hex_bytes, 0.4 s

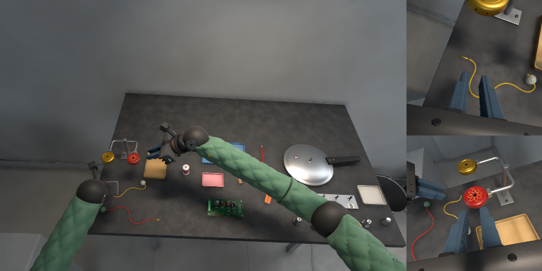R -155 834 579, -80 59 9, 11 0 99, 18. L -310 929 494, -5 82 57, 100 0 9, 16. Camera 995, 4 78 63, 100 -5 0

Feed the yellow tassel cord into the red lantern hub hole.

8017FF801800800800D6079B7F6A0F800800800DAB
